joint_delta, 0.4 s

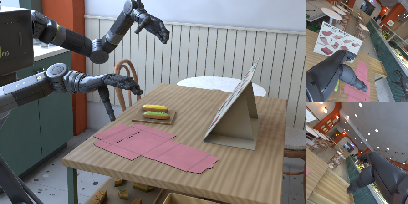R joints 49 39 -43 96 -8 -47 52, 674 -255 1096, 76 -15 -64, 65 9 75, 96, tips 15 -12 123, 21 106 124, 4 106 125, -13 107 122, -28 104 102. L joints 53 42 -10 96 72 -75 68, 567 240 1227, 20 -89 -42, -95 -27 12, 96, tips 15 12 123, 21 -106 124, 4 -106 125, -13 -107 122, -28 -104 102. Torso joints 344. Base. Camera 1080 -1173 1443, -31 89 -32, 94 34 4

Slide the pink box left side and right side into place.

R552413429454637340597500t500500500i500500500m500500500r500500500l500500500 L501500500500501499501500 T499 B500500500
